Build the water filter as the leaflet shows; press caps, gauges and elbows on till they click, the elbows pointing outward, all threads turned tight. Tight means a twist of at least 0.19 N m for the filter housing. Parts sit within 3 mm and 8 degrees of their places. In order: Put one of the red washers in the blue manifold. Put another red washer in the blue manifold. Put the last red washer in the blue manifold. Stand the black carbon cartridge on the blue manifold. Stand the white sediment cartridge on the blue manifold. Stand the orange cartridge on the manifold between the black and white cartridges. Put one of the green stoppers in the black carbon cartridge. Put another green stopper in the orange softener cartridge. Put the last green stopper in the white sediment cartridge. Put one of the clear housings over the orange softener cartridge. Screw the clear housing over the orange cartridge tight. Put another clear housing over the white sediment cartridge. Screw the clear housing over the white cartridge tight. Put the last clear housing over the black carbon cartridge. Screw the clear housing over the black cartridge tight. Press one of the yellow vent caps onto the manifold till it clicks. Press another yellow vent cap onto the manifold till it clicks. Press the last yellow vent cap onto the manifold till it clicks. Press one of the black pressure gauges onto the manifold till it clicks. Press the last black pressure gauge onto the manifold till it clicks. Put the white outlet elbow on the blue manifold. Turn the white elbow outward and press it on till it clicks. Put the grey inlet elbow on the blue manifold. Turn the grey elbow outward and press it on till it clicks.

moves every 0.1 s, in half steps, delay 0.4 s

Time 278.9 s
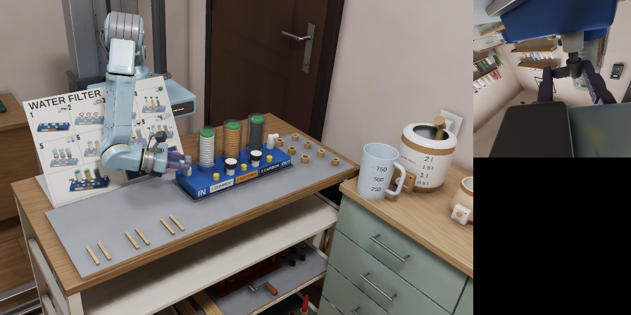C530 R471670527597522511489500599041e427583553

R500506500
hold
hold
R500502500500500500511
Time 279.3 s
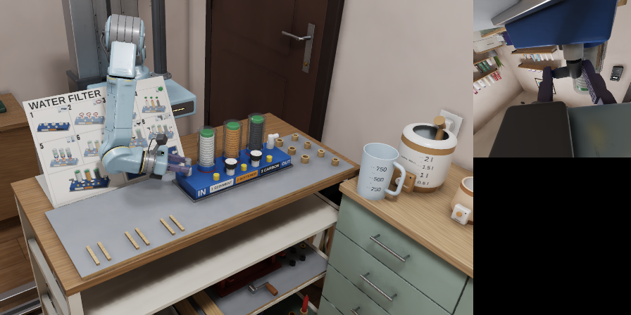C530 R471672527597523511489500599041e427585552

hold
hold
hold
R502498499
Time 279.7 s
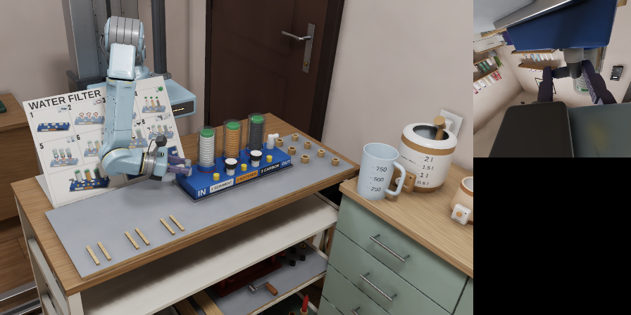C530 R471673527597523511489500599041e427585552

R502496496
R494488494
R479474495
R474464498494494506481
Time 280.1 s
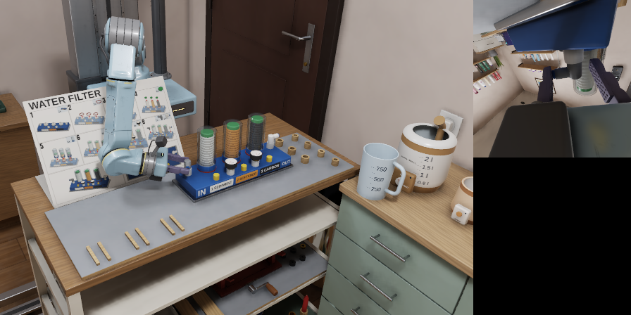C530 R471673527597523511489500599052e427585552

R483472504482478520500
R498482508471464529500
R507492510468458531500
R511496512468454531500
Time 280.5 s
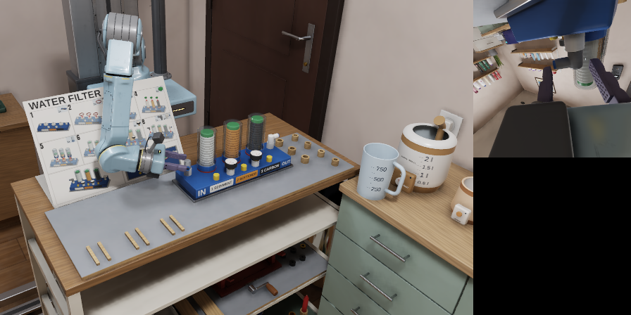C530 R468668526596525512488501599052e425581553

R511498512470452530500
R511498509471448529500
R509502510475446527500
R508502509478444525500
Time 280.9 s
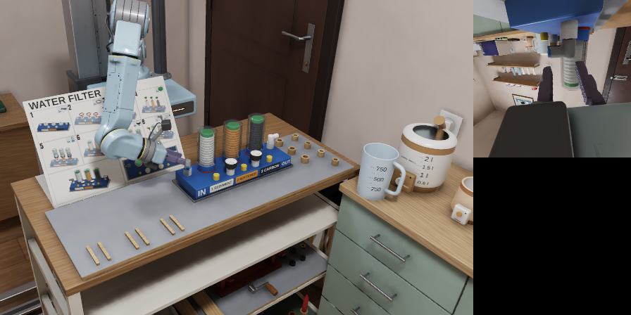C530 R468665528581549531457516589033e432573559

R508498509482444524500e548504518
R508498509484442523500
R509500510488440522500
R509498510492440520500
